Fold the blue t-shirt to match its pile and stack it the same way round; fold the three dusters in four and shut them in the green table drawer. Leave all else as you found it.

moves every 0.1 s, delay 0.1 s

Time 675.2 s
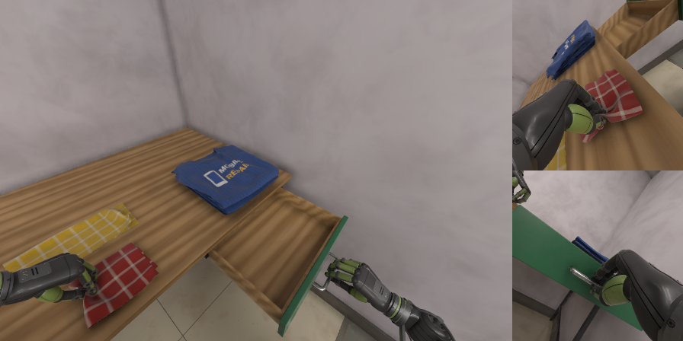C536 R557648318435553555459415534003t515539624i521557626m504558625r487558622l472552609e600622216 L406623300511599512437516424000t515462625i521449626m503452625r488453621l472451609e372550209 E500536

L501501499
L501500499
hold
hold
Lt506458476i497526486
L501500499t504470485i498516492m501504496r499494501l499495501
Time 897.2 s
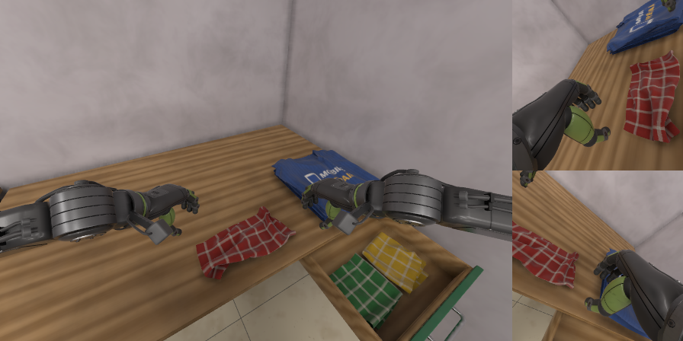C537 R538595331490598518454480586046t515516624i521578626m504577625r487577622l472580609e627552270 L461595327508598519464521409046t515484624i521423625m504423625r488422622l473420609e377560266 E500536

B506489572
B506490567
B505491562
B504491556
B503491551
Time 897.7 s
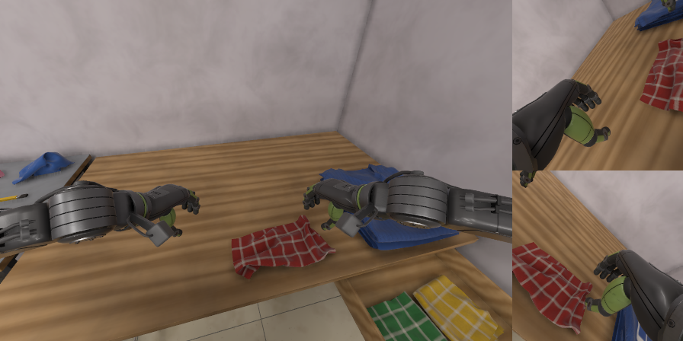C537 R539594330490598518454479586046t515516624i521578626m504577625r487577622l472580609e629552268 L462594326508598519464521409046t515484624i521423625m504423625r488422622l473420609e378559265 E500536

B502492545
B502494538
B501495532
B501496526
B500497519
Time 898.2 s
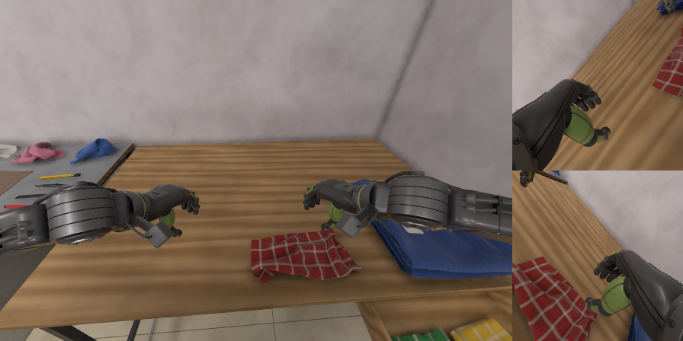C537 R539595329490598518454479587046t515516624i521578626m504577625r487577622l472580609e627552267 L461594325507598519463521409046t515484624i521423625m504423625r488422622l473420609e376559263 E500536

B500498511
hold
hold
B500500500
hold
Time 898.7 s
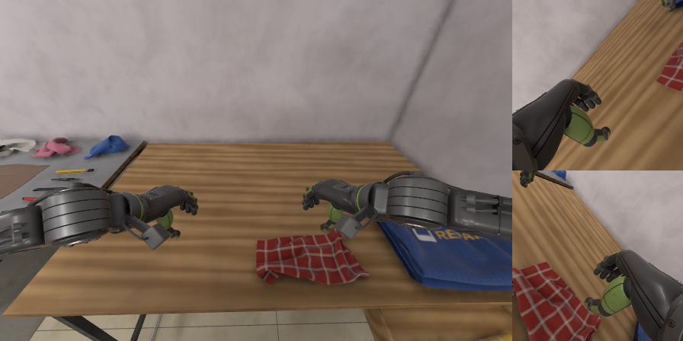C537 R538594329490598518454479586046t515516624i521578626m504577625r487577622l472580609e626551267 L460594324508598519464521409046t515484624i521423625m504423625r488422622l473420609e376559262 E500536

R501501499e497498505 L501501499e502499504
Re497496505 Le502496503
Re498493505 Le502493503
Re497492506 Le501491503
Re497491506 Le502490503
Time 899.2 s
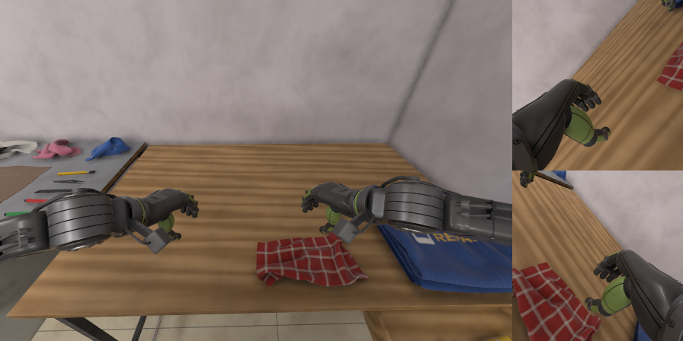C537 R538598329490598518454479586046t515516624i521578626m504577625r487577622l472580609e627553267 L460598324508598519464521409046t515484624i521423625m504423625r488422622l473420609e376561262 E500536

Re497490506 Le502490503
Re497489506 Le502490503
Re497491506 Le502491504
R501501499e496493506 L501500498e502492504
Re497494506 Le503494504
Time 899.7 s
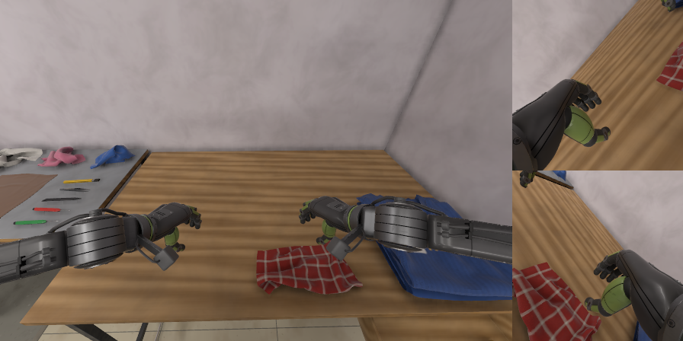C537 R538608328490598518454479586046t515516624i521578626m504577625r487577622l472580609e627557268 L460608324508598519464521409046t515484624i521423625m504423625r488422622l473420609e376565261 E500536

R501499499
L501500499
hold
hold
hold
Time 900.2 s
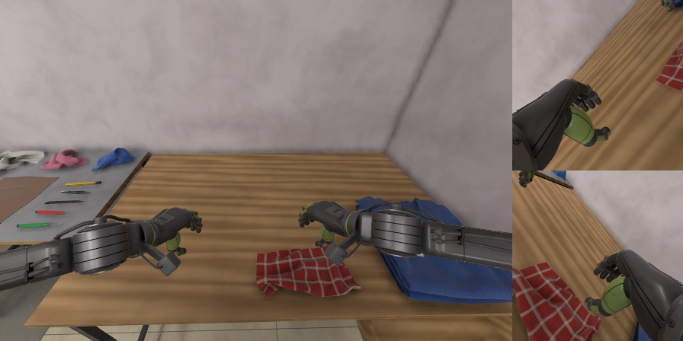C537 R538612328490598518454479586046t515516624i521578626m504577625r487577622l472580609e626559268 L460612324508598519464521409046t515484624i521423625m504423625r488422622l473420609e376566261 E500536

hold
R504502499499497499500 L508503500499500501500t500509500i500492500m500492500r500492500l500492500
R508505500499493498500 L516507502498500501500t500512500i500488500m500488500r500488500l500490500
R513508502498489498500 L525511505497499501500
R516509503498487498500 L531513506496499502500i500495500e527510540
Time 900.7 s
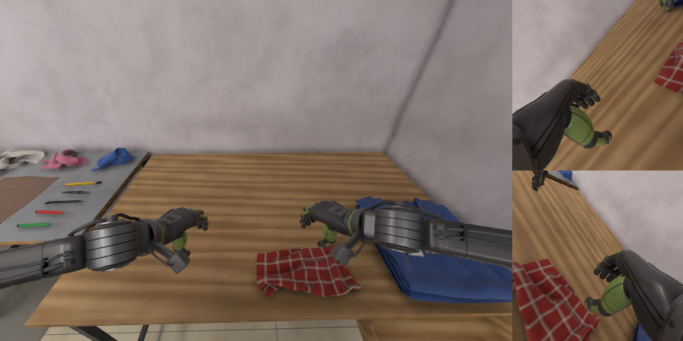C537 R540613329491598516448481583046t515516624i521578626m504577625r487577622l472580609e627559266 L465613325507598517464519409064t515493624i521413625m504413625r487413622l472411609e378568265 E500536

R518509503498486497500 L534515506496499502500l500499500
R518510503498485497500 L534515506496499502500l500498500
R517510503498485497500 L533515506496499502500
R517510503498485497500 L533514507496499501500
R517510502497485497500 L534515506496499501500
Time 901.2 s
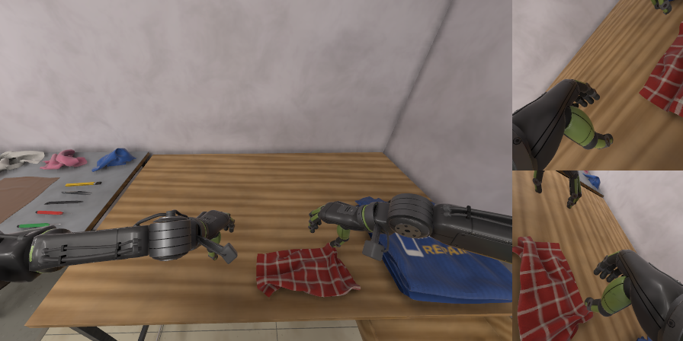C537 R549618331493599509427488567046t515516624i521578626m504577625r487577622l472580609e629556261 L482621329503599510465510407070t515496624i521411625m504411625r487410622l473410609e393574283 E500536

R516510502497485497500 L534516506496499502500e536508525
R516510503498484497500 L533515506496499502500
R517510503498484496500 L533514507496499502500
R516510502498484496500 L533515506496499501500
R515509502498485497500e491504518 L532514506497499501500
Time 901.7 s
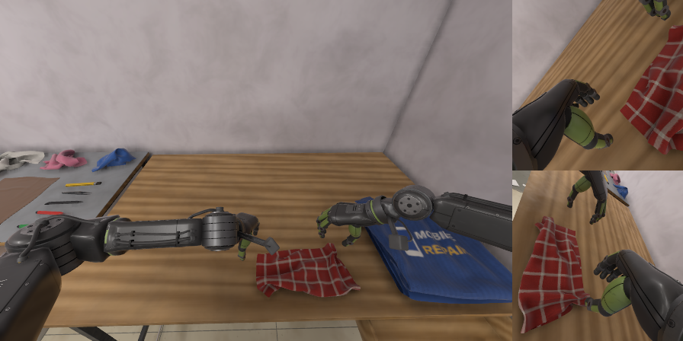C537 R558624333497600503410496544046t515516624i521578626m504577625r487577622l472580609e629557263 L499630332500600501466501406070t515496624i521411625m504411625r487410622l473410609e412579296 E500536

R513508501498488498500e492503515 L526512505497499501500
R509505501499491498500e493503513 L519508503498499501500
R504502499 L510504501
R501501498 L503501499500500500500
hold
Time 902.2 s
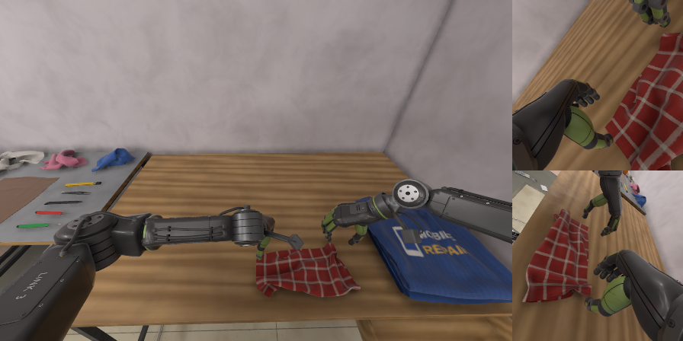C537 R563627334500600500404500529046t515516624i521578626m504577625r487577622l472580609e627558266 L510634335498600497468497405070t515496624i521411625m504411625r487410622l473410609e425582300 E500536

hold
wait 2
L500501498
R500501498
hold
hold
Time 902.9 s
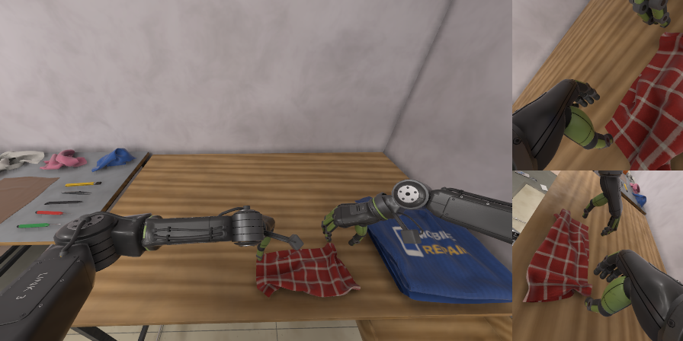C537 R563627334500600500404500529046t515516624i521578626m504577625r487577622l472580609e627558266 L510634334499600497468497405070t515496624i521411625m504411625r487410622l473410609e425582300 E500536

hold
R499503500500498500500 L500502499
R498506501500497500500 L501504499
R497509501500495500500 L502506499
R496511502500494500500 L503507498
R497513502500493500500 L503508498
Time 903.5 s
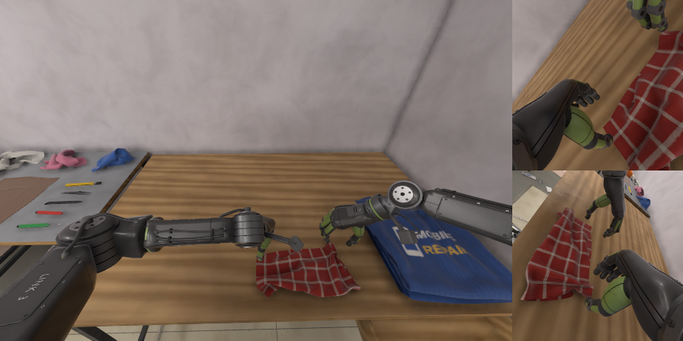C537 R562630335500600500403500523046t515516624i521578626m504577625r487577622l472580609e626560268 L510636335499600497468497405070t515496624i521411625m504411625r487410622l473410609e425583300 E500536

R497513501500493500500 L502508499
R499513500500495500500 L501508499
R499513499501497500500 L501508498
R500514499501497500500 L501508498
R500513499 L500507498e503500501
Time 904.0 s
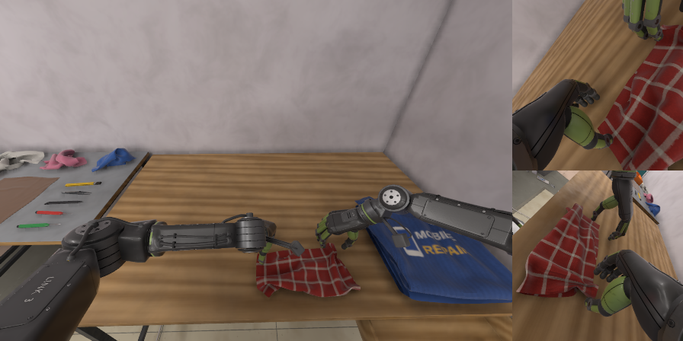C537 R561637335500600500401500514046t515516624i521578626m504577625r487577622l472580609e623563272 L511641334499600497468497405070t515496624i521411625m504411625r487410622l473410609e426586299 E500536

R500511499500499500500 L500506499
R500508499500499499500 L500503499
R500504499 L500502498
hold
hold
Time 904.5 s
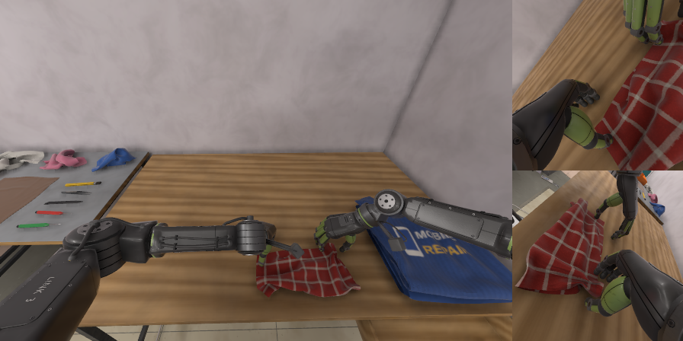C537 R561642336500600500401500512046t515516624i521578626m504577625r487577622l472580609e622566273 L511643334499600497468497405070t515496624i521411625m504411625r487410622l473410609e427586299 E500536

hold
L500501499
L500502499
Lm501500500
Lm501500501
L500502498
hold
L500503498
hold
hold
L500502498m500499500
Lm500498501
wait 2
Lt500486500i500513500m500512500r500512500l500511500
hold
Lt500488500i500512500m500512500r500512500l500510499
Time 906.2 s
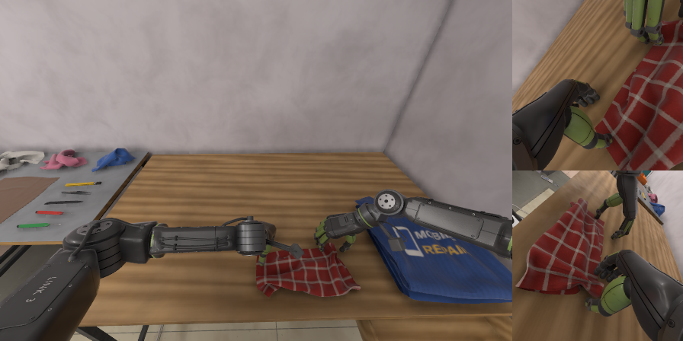C537 R561641336500600500401500512046t515516624i521578626m504577625r487577622l472580609e622566273 L511642335499600498468498405065t515493624i521414625m504412626r487413622l473413610e427586299 E500536

Lt501500500i500501500m499500500
Lt501491499i500506499m500502499r500505500l500503500
Lt502476495i500514498m500506499r500504500l500503500
Lt504462488i499522495m500511497
Lt504466486i499521494m500512497r500505500l500505500
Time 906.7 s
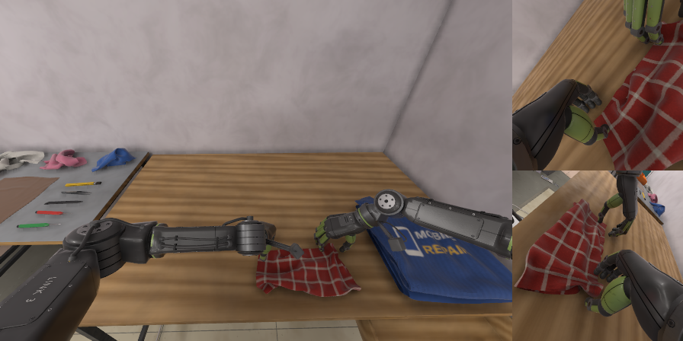C537 R561641336500600500401500512046t515516624i521578626m504577625r487577622l472580609e622565273 L511643335499600497468497405033t516474623i521428625m504424625r488427622l473425609e427586299 E500536

Lt498517505i500492502m500500501r500501500l500501500
L501501498r500499500
Li501489503
Lt499512502i501493502m500498501
L499503499t500508501
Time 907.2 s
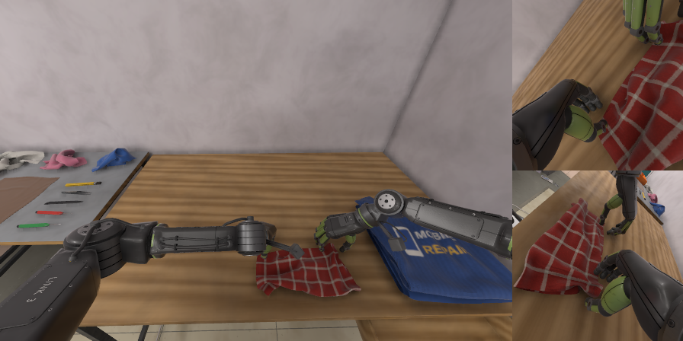C537 R561641336500600500401500512046t515516624i521578626m504577625r487577622l472580609e622565273 L511643335499600497468497405027t515472624i521431625m504429625r487428622l473427609e427586299 E500536

Lt500507501i500496501
Li500495501
Lt501504500
L500503498i500495501
Lt501503500i500495501
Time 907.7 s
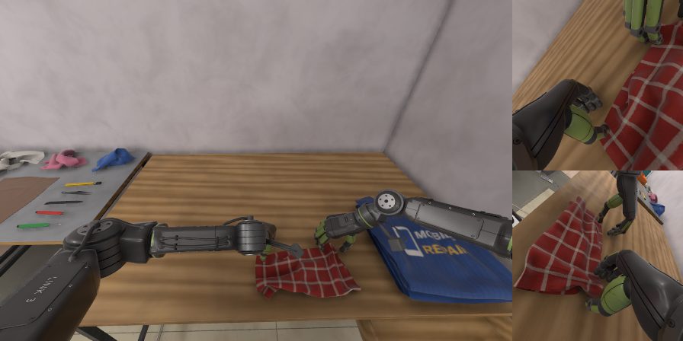C537 R561641336500600500401500512046t515516624i521578626m504577625r487577622l472580609e622566273 L511643335499600497468497405035t515480624i521430625m504428625r487428622l473427609e427586299 E500536

L500502498t501501501i500494501
hold
Lt500499500
L499503499t500499500
Lt500498500i501496500
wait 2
L500501499t500511499i500484499m500488500r500488500l500487500
L500499499501500500500t500513499i500483499
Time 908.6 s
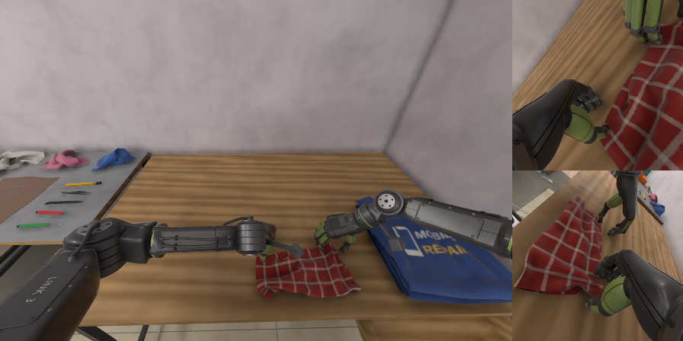C537 R561641336500600500401500512046t515516624i521578626m504577625r487577622l472580609e622566273 L511643335499600497468497405038t515480625i522427625m504428625r487428622l473427609e427586299 E500536

L500496498502500500500t500513499i500485499l500491500
L499494496502500499500t500505500i500498500
L499494495503500499500t500499500i499505501
L498497494503500499500t500497500i499507501
L498499493503500499500
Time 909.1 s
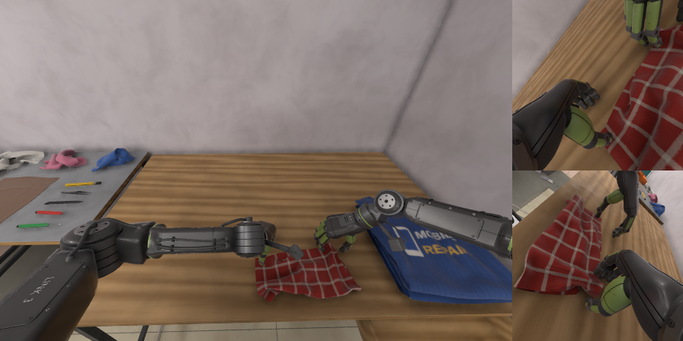C537 R561641336500600500401500512046t515516624i521578626m504577625r487577622l472580609e622565273 L511640334500600500468500405063t515493624i521412625m504416625r487416622l473414609e426586299 E500536

L499501493503500499500i500502500
L499504495
L499507497501500500500
L500506498
L500504498
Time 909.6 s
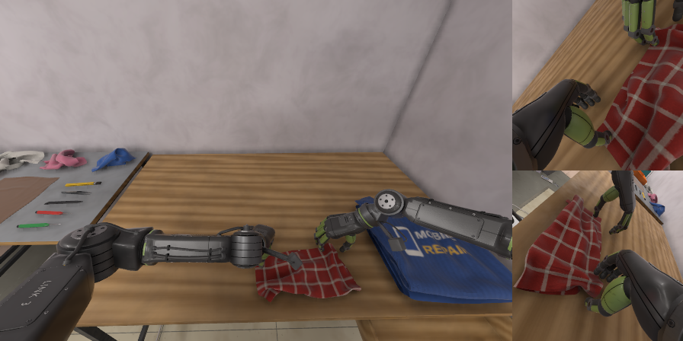C537 R561641336500600500401500512046t515516624i521578626m504577625r487577622l472580609e622565273 L510642332501600504468504405059t515490624i521417625m504416625r487416622l473414609e424588298 E500536

L500503498
hold
Lt500500501
hold
L500503499501500500500
hold
Lt501499500
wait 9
Lt501488500i500512500m500512500r500512500l500511500
L500503499500500500500
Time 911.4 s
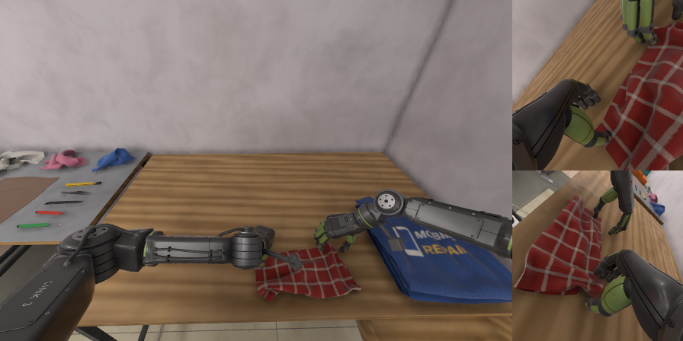C537 R561641336500600500401500512046t515516624i521578626m504577625r487577622l472580609e622566273 L510642332501600504468504405059t515490625i521417625m504416625r487416622l473414609e424588298 E500536

L500503499499500500500t500489500i500510500m500510500r500510500l500510500
Lt500496500m500504500
L500503499499500501500t500496500l500502500
Lt501495500
L500503500t501496500i500503500m500501500r500507500l500507500
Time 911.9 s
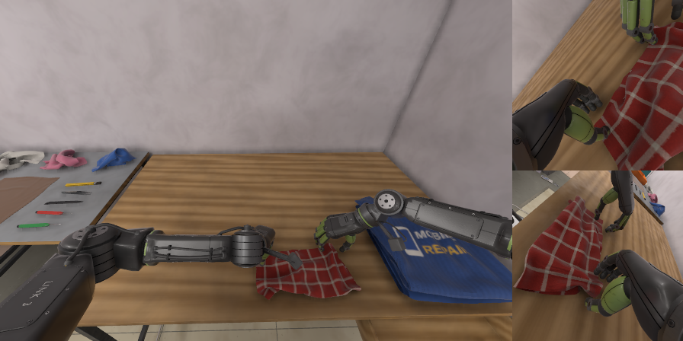C537 R561641336500600500401500512046t515516624i521578626m504577625r487577622l472580609e622566273 L510642332501600502468502405037t514481625i521429626m504429625r487429622l472427610e425588298 E500536

L500503500499500500500t501491498i500506499m500503499l500507500
Lt500496500i500499500m501500500r500499500l500498500
L500503499t500497500i500497500m500499500
hold
Li500499500
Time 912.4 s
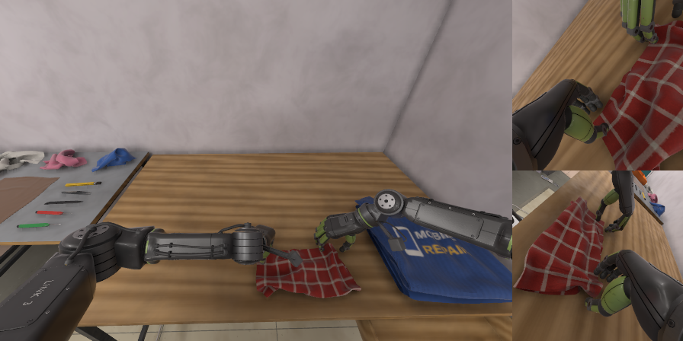C537 R561641336500600500401500512046t515516624i521578626m504577625r487577622l472580609e622566273 L510642332500600500468500405031t515476624i521431625m504430625r487431622l472428610e425588298 E500536

Lt501500500
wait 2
Lt500495500i500505500m500505500r500506500l500504500
L500502498502500500500
L499502498503500500500i500505500m500505500r500506500l500505500
L499502498503500499500t500495500i500505500m500505500r500506500l500505500
L500502498503500499500t501495500i500505500m500505500r500506500l500506500
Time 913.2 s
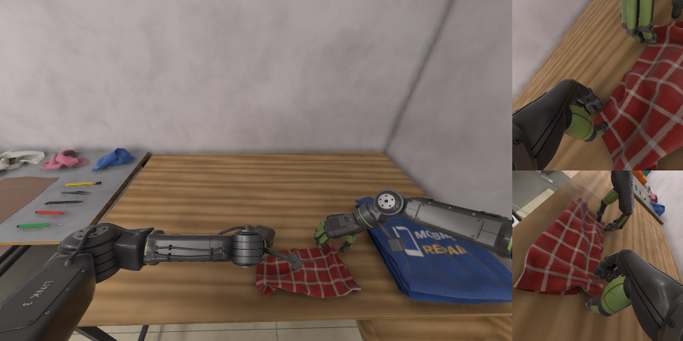C537 R561641336500600500401500512046t515516624i521578626m504577625r487577622l472580609e622566273 L510642332501600503467503405023t515473624i521435625m504435625r487436622l472432610e424588298 E500536

Lt500495500i500505500m500505500r500506499l500506500
L500502499502500500500t501495500i500505500m500505500r500506499l500506500
Lt501495500i500505500m500505500r500506500l500506500
Lt501495500i500506500m500505500l500506500
Lt500495500i500506500m500505500r500505500l501506500
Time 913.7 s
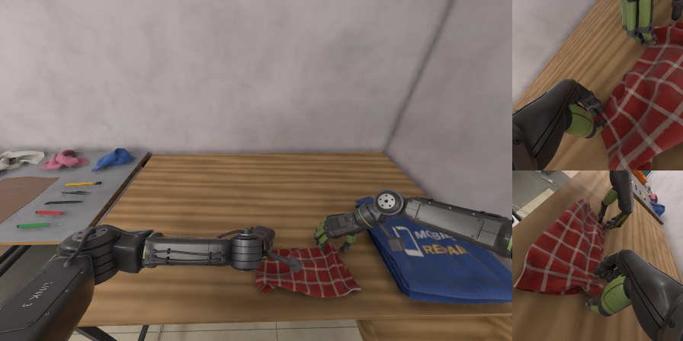C537 R561641336500600500401500512046t515516624i521578626m504577625r487577622l472580609e622566273 L510642332501600506468506406008t515466625i521443626m504443625r487446622l472441610e424589297 E500536

Lt500494500i500506500m500505500r500506500l501506500
L500503499t500494500i500506499m500505500r500506500l500506499
Lt500494500i500507498m500505500l500505499
Lt500493500m500505500
Lt501492499
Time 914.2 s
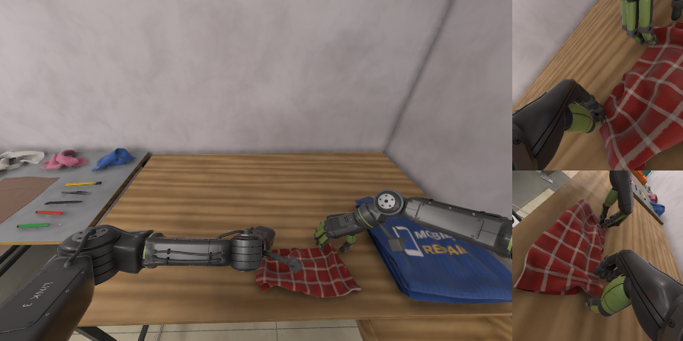C537 R561641336500600500401500512046t515516624i521578626m504577625r487577622l472580609e622566273 L511642332502600506468506406000t514461625i521450625m504451626r487453622l472450609e424589298 E500536

L499503499t502489496i499505498m500503498
Lt503471489i498515494m501508496
Lt506459479i497523489m501511494
Lt507457475i497526486m501512493
Lt507458475
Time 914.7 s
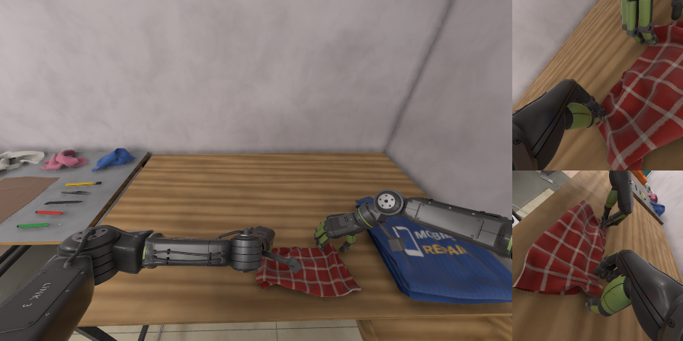C537 R561641336500600500401500512046t515516624i521578626m504577625r487577622l472580609e622566273 L510642332501600506468506406000t514454625i522450626m505453625r487453622l472451609e424589297 E500536

Li496525487
hold
Rt500506500i500494500m500495500r500494500l500495500
Lt507461476
Rt500506500i500494500m500495500r500494499l500495500
Rt500505500i500494500m500495500r500494499l500495500
Rt500504500i500494500m500495500r500494500l500495500
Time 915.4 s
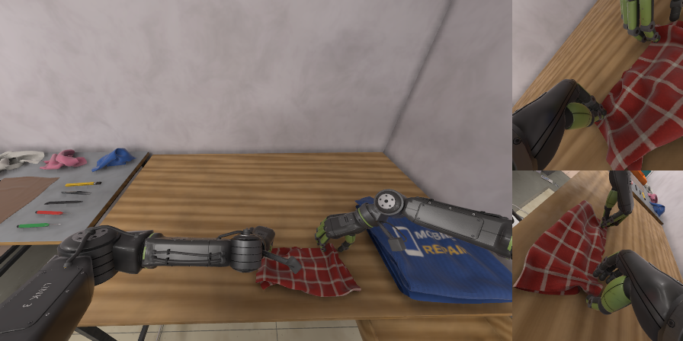C537 R561641336500600500401500512035t515522625i521572626m504572625r487571622l472575609e622565273 L510642332502600506468506406000t514452624i522450626m505454625r487453622l472451609e424589297 E500536

Rt500504500i500494500m500495500l500495500
Rt500505500i500494500m500495500r500495500l500495500
Rt500505500i500494500m500495500r500495500l500495500
Rt500505500i500493500m500495500r500495500l500495500
Rt500505500i500493500m500495500r500495500l500495500
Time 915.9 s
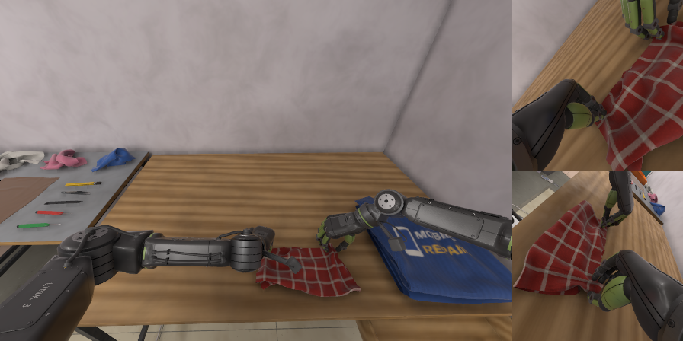C537 R561641336500600500401500512020t515529625i521562626m504564625r487563622l472567609e622565273 L510642332502600506468506406000t514452624i522450626m505454625r487453622l472451609e424589297 E500536

Rt500505500i500493500m500495500r500495500l500495500
Rt500505500i500493499m500495500r500495500l500495500
Rt500506500i500493499m500495500r500495500l501495500
Rt500506500i500493499m500495500r500494500l501495500
Rt500506500m500495500r500494500l500495500
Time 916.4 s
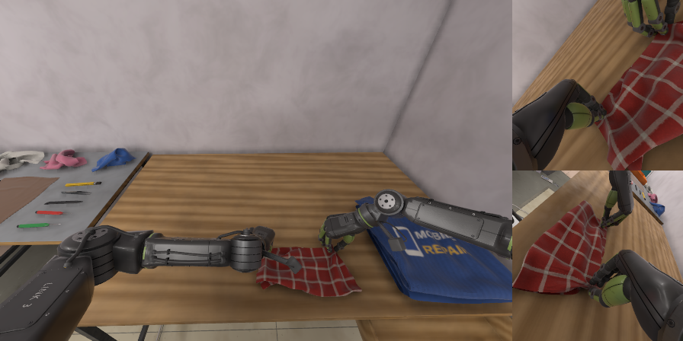C537 R561641336500600500401500512004t515536625i521553626m504557625r487555622l472559609e622565273 L510642332502600506468506406000t514452624i522450626m505454625r487453622l472451609e424589297 E500536

Rt500508499m500495500r501494500l500495500
Rt500505499i500497499m500495500l500495500
Rm500494499l500495500
Rt502523492i498489496m501496498
Rt505538482i497481491m501493495
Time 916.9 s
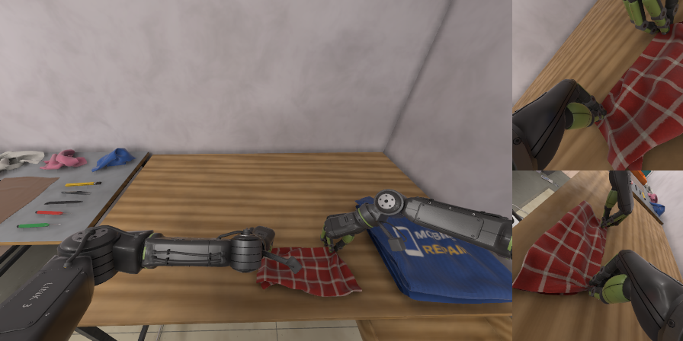C537 R561641336500600500401500512000t514536626i522550626m504549626r488548622l472551609e622565273 L510642332502600506468506406000t514452624i522450626m505454625r487453622l472451609e424589297 E500536

Rt507547473i497475487m501490493
hold
hold
Rt507543475
hold
hold
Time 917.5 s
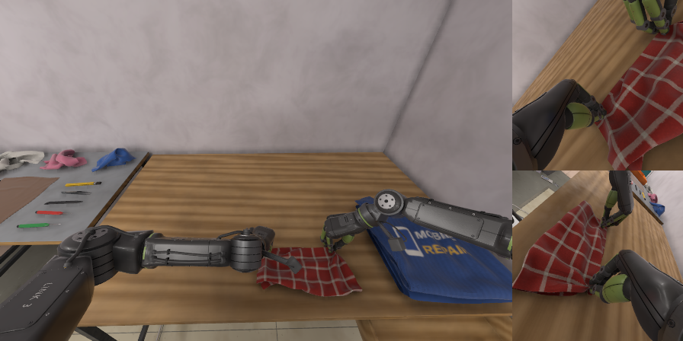C537 R561641336500600500401500512000t514541625i522552626m506550625r488548622l472549609e622565273 L510642332502600506468506406000t514452624i522450626m505454625r487453622l472451609e424589297 E500536

hold
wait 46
R500498499 L500499498
R500496498 L500497498
R500493498e496497506 L500494499
R500491498e496496506 L500491499501500499500
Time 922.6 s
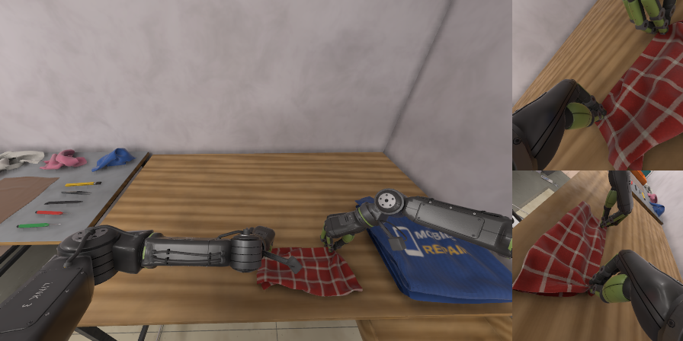C537 R561641336500600500401500512000t514541625i522552626m506550625r488548622l472549609e622565273 L510642331501600506468506406000t514452624i522450626m505454625r487453622l472451609e424589297 E500536

R500490499e495498507 L500490499
R500491498e495500507 L500490499
R500493498e496500506 L500492499t501504500i499500499m499496500r500496500l500496500
R500495498e495499508 L500495498i499500499
R500497499e495501507 Lt501504500i499501499
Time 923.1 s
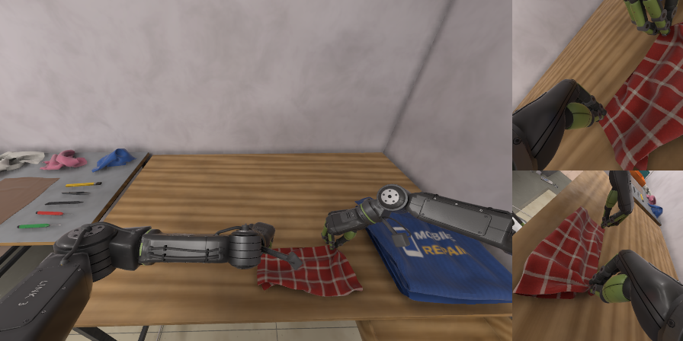C537 R561636336500600500401500512000t514541625i522552626m506550625r488548622l472549609e623563272 L510637332502600507468507406000t514453624i522449626m504453625r487453622l473450609e423587298 E500536

Lt503478490i498514494m501504497
Lt504474488i498516493m501506497
Lt502484493i498511496m500503499
Lt501497498i498505498m499501500
Lt500503500i498502500m499499501
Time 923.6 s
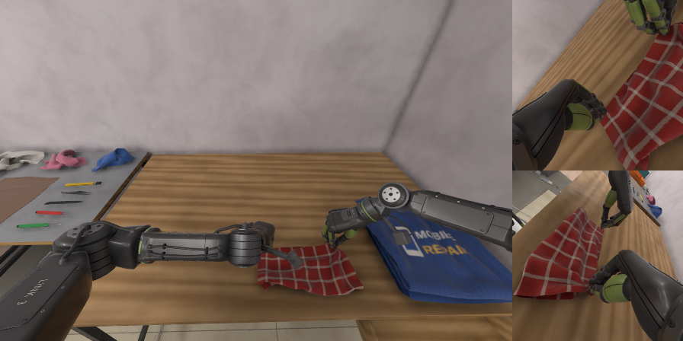C537 R561635336500600500401500512000t514541625i522552626m506551625r488548622l472549609e623562272 L510637332502600507468507406000t515452623i524448626m504451625r487449622l472447609e423586298 E500536

hold
hold
Lt500499499
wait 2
Lt500498499i500502499
hold
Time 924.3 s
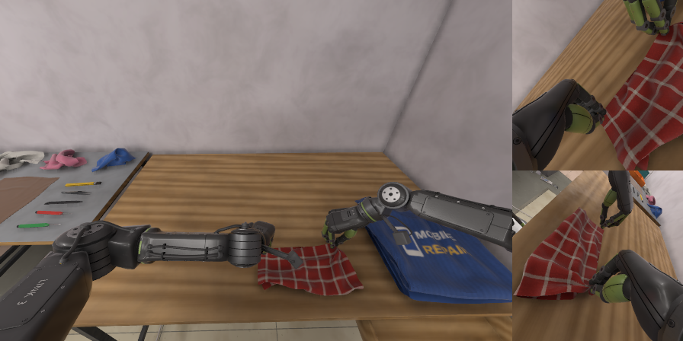C537 R561635336500600500401500512000t513541625i522552626m506551625r488548622l472549609e623562272 L510637332502600507468507406000t514457623i522448626m503450625r487449622l472447609e423586298 E500536

hold
Lm501500499
hold
Lm500501500
Lm500501500
hold
hold
R500500498
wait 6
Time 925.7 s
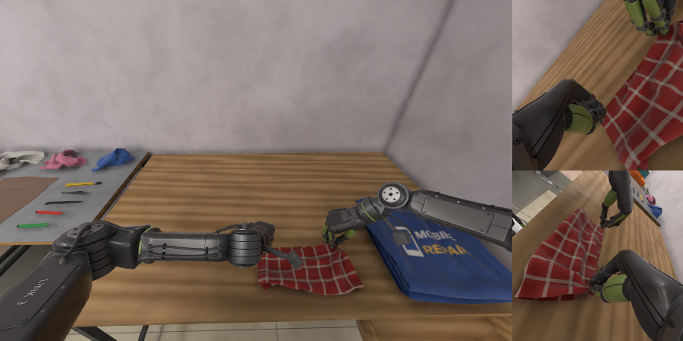C537 R561635336500600500401500512000t512542624i522551626m506554627r488548622l472549609e623562272 L510637332502600507468507406000t514457623i522449626m504450625r487449622l472447609e423586298 E500536

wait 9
Rt510541476
hold
hold
hold
hold
hold
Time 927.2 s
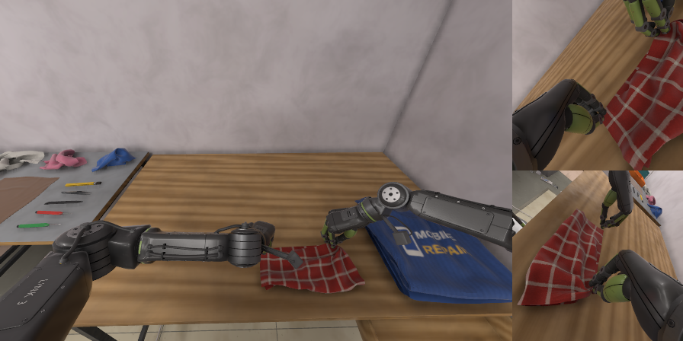C537 R561635336500600500401500512000t509543624i521549625m506556628r488548622l472549609e623562272 L510637332502600507468507406000t514457623i522449626m504450625r487449622l472447609e423586298 E500536

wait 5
R499493499500500501500 L497496498500500498500t500501500i500499500m500497500r500497500l499497501
R497485499500500502500 L493491497500500497500t500515502i500486502m500487501r500487501l497488503
R495476498501501503500 L488486497500500495500t500530502i502474502m499468503r500476501l499475502
R493471498501502504500 L484484496500500494500t500532500i500473500m500470500r500475500l501474500
R492469499500502505500 L483484496499500493500t500521499i499481498l501482498
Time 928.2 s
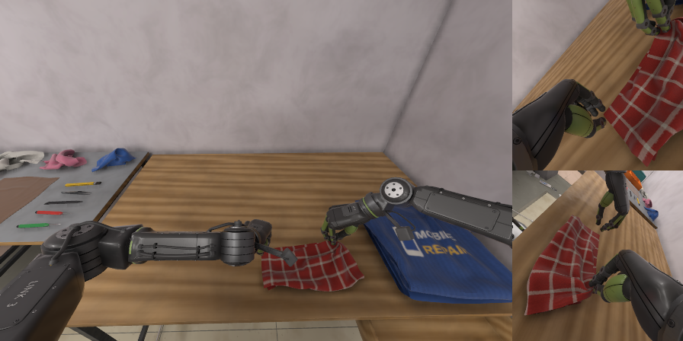C537 R560630336498600501401498512000t509544623i521549625m506557628r488548622l472549609e624561271 L508633331507600507468509406020t514471625i523435628m503435627r487436623l470434612e418585297 E500536

R491469499500502505500 L483485496499500493500i498490498r500489499l502490498
R491469499501502504500e497492506 L483487496499501493500t501503500r500493499l501495499
R490469499501502504500e496492506 L482489495499501492500l501497499
R489470498501502505500e496493506 L482489496499501492500t501499501
R488471498501502505500e496494506 L482490496499501492500
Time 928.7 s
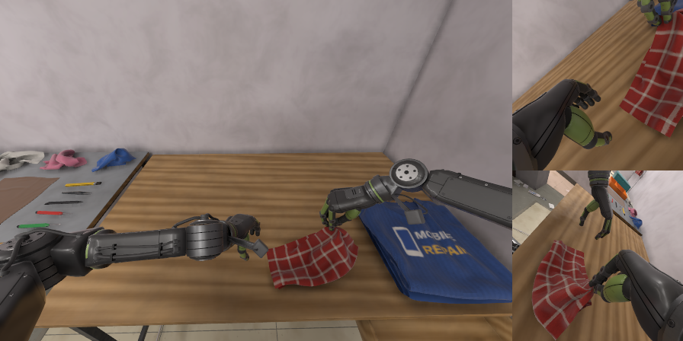C537 R554613336490599502402489516000t509544623i521549625m506557628r488548622l472549609e625557269 L499625330520598505469512406061t515492624i522415626m504416625r487416621l472414609e404583290 E500536

R487470499501503505500e495495508 L481490496499501492500
R487472499501503505500e495496508 L481492495498501492500
R487471499501502505500e494493509 L482492496499501491500
R487471499501502505500 L482493496499501491500
R487471499501502505500 L483495495498501492500
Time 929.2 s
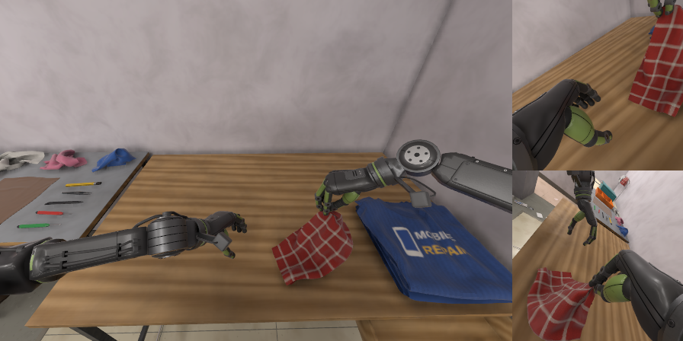C537 R547597337481598505404480520000t509544623i521549625m506557628r488548622l472549609e625553269 L489620328536593503469515406060t515490625i521415626m504416625r487415621l472413609e390579278 E500536

R488471498501503506500 L484496496499502492500
R489471498501503506500 L485498496498502491500
R490470499502503506500 L485499496498502491500
R490470499502503507500e495493507 L486499495498501491500
R491471498502503507500 L487500495497501491500
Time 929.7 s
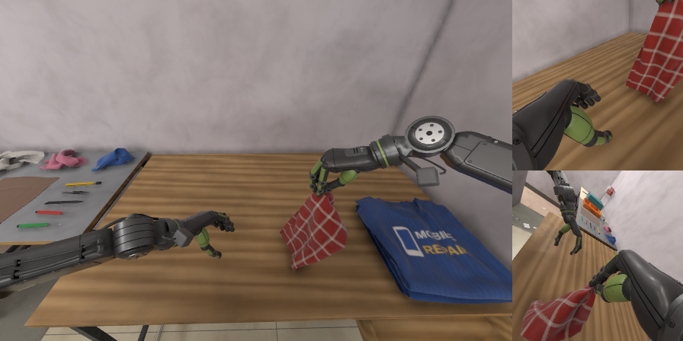C537 R540580337471595508408470524000t509544623i521549625m506557628r488548622l472549609e625549269 L480617327550586498468517407060t515490625i521415626m504416625r487415621l472413609e380575266 E500536

R492470498502503506500 L488500496497502491500
R492471498502503506500 L489500496498502491500
R493476499501503505500 L492501496498501493500
R495483499501502504500t512539477 L495501496499501495500
R498491499 L499500498499500497500
